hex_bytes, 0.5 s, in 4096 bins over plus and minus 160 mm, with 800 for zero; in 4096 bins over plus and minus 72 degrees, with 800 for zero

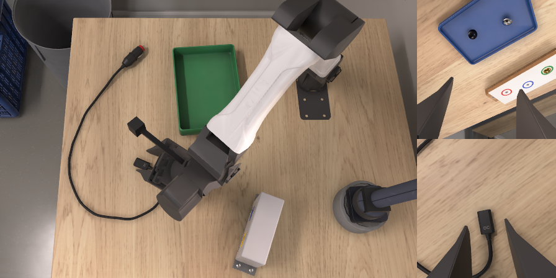R -84 813 243, -49 85 22, 40 -1 92, 42. L 17 739 -154, -33 94 3, -66 -21 -72, 75. Camera 848, 5 94 34, 100 -5 0

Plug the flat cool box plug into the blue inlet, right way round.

7717DB8B97FB7FC7EF6F7800800800800800800000
